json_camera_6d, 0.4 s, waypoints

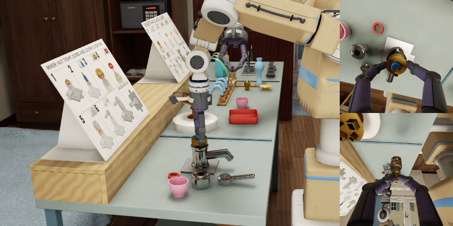R 216 -157 1619, -10 95 -29, 97 3 -25, 1, tips 0 -9 145, 0 9 146. L 89 75 1394, 3 95 30, -9 -29 95, 39, tips 0 29 146, 0 -27 146. Base. Camera 589, -5 -95 -30
{"right": {"position": [0.216, -0.157, 1.619], "rotation": [0.229, 0.301, 0.926, 0.968, 0.026, -0.248], "gripper": 0.001, "thumb": [0.000, -0.009, 0.145], "index": [0.000, 0.009, 0.146]}, "left": {"position": [0.089, 0.075, 1.394], "rotation": [-0.995, 0.059, -0.079, -0.093, -0.292, 0.952], "gripper": 0.039, "thumb": [0.000, 0.029, 0.146], "index": [0.000, -0.027, 0.146]}, "base": [0.000, 0.000, 0.000]}

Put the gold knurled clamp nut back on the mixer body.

{"right": {"position": [0.216, -0.157, 1.619], "rotation": [0.229, 0.301, 0.926, 0.968, 0.027, -0.248], "gripper": 0.000, "thumb": [0.000, 0.021, 0.127], "index": [0.000, -0.037, 0.107]}, "left": {"position": [0.087, 0.076, 1.391], "rotation": [-0.632, -0.220, 0.743, 0.775, -0.221, 0.592], "gripper": 0.025, "thumb": [0.000, 0.003, 0.137], "index": [0.000, 0.007, 0.132]}, "base": [0.000, 0.000, 0.000]}
